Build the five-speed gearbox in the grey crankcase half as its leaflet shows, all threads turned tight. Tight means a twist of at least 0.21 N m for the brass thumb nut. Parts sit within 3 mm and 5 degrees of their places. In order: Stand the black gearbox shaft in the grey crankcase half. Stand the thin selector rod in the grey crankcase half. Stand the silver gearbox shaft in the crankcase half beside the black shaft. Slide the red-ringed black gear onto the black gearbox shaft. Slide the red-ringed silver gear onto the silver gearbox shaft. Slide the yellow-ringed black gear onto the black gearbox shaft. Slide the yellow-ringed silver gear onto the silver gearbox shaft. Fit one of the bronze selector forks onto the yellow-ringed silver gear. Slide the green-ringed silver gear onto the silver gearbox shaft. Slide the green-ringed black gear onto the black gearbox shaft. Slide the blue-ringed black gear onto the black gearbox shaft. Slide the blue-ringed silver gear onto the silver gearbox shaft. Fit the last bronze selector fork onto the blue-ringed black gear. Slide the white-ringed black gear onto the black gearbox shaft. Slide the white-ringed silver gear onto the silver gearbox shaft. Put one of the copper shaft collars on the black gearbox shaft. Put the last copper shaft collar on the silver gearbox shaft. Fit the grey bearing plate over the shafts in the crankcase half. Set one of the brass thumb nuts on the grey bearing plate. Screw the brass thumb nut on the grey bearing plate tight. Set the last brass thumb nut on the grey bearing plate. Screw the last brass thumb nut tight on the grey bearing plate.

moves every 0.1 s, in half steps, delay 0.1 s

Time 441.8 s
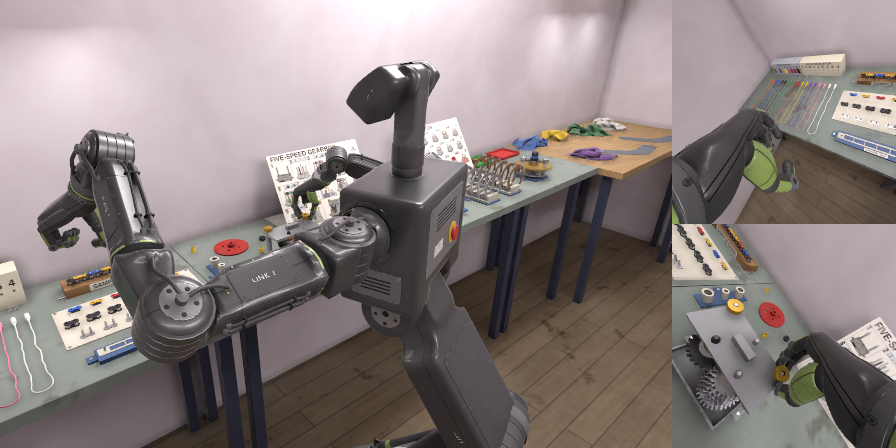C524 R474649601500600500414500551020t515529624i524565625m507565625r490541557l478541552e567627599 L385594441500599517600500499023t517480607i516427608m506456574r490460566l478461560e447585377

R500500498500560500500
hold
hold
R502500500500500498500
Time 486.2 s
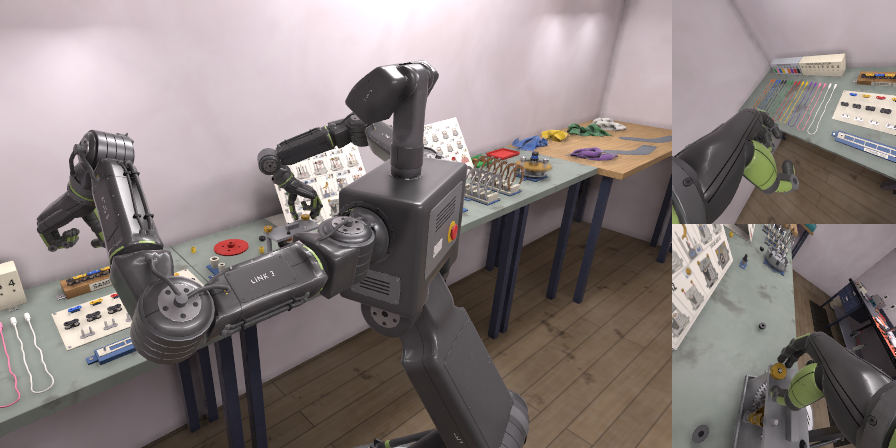C524 R473647600500600500595500533035t515523624i524573625m506573625r491540566l479539560e519576596 L385594441500599517600500499023t517480607i516427608m506456574r490460566l478461560e447585377

R514422493e516440489
R527416485t500499500m500501500e526436491
R541422476e538434492
R547438474e535430484
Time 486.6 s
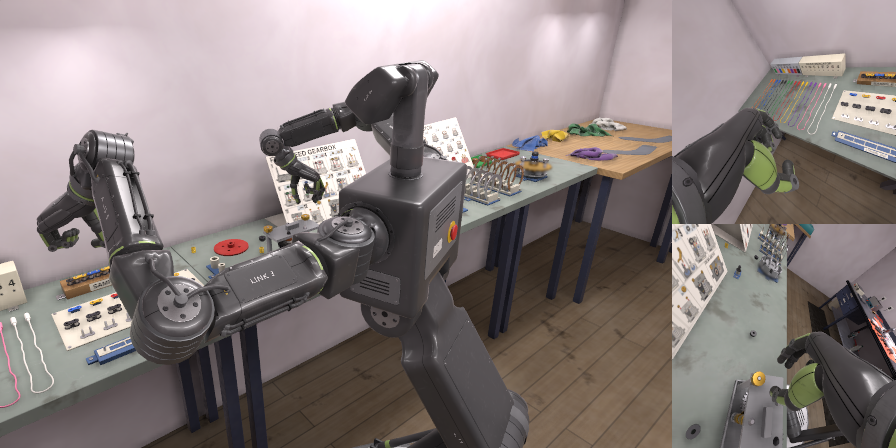C524 R476631597500600501594500533037t515521624i524572625m506573625r490540566l479539560e523564594 L385594441500599517600500499023t517480607i516427608m506456574r490460566l478461560e447585377

R543458478e529434477
R527476485498500500500e517456481
R512490493e506482492
hold
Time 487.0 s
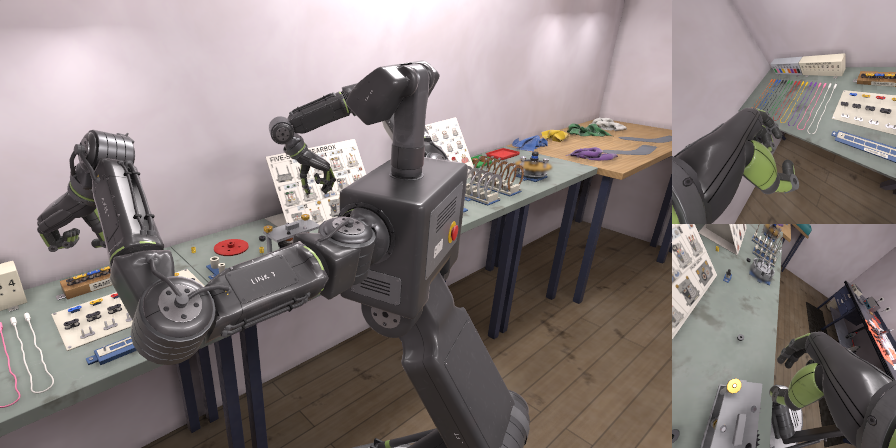C524 R483624593500600501594500533037t515521624i524572625m506573625r490540566l479539560e530551591 L386594440500599517600500499023t517480607i516427608m506456574r490460566l478461560e447585377

hold
hold
hold
hold
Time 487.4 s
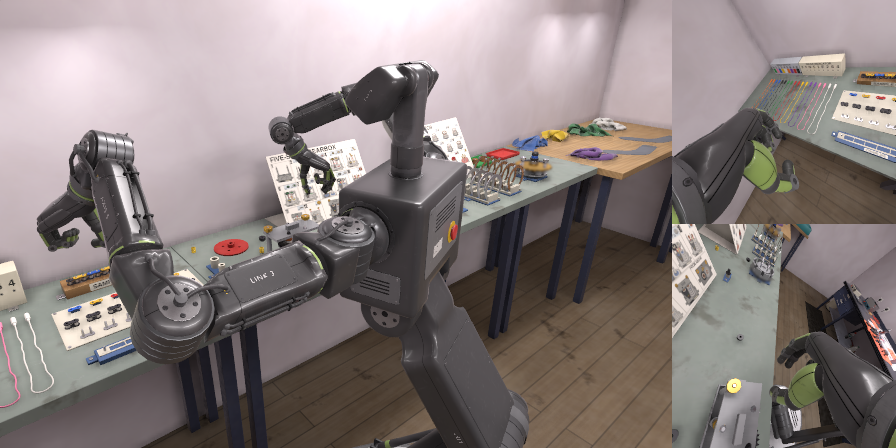C524 R483624593500600500594500533037t515521624i524572625m506573625r490540566l479539560e530550591 L385594441500599517600500499023t517480607i516427608m506456574r490460566l478461560e447585377

R504498502
hold
hold
hold
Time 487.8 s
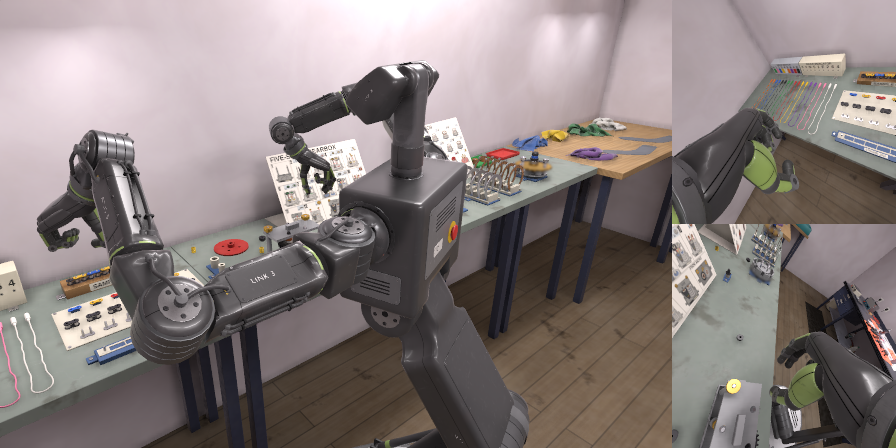C524 R483624593500600500594500533037t515521624i524572625m506573625r490540566l479539560e530550591 L385594441500599517600500499023t517480607i516427608m506456574r490460566l478461560e447585377

hold
hold
hold
hold
